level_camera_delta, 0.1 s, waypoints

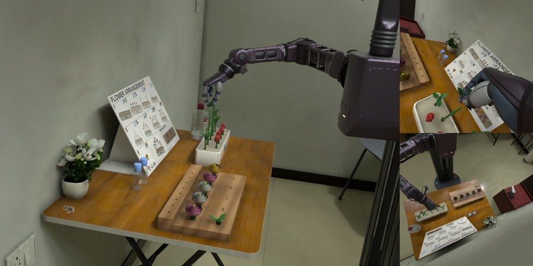R 67 387 1538, -3 99 -16, -95 -7 -29, 0, tips 14 31 105, 13 49 105, 6 37 59, -8 34 52, -18 33 47. Base. Camera 616, 2 31 95, 100 -7 0

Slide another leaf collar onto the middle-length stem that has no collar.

R505506509t501505498i501495499m500500500r500500500l499500501 B500500500
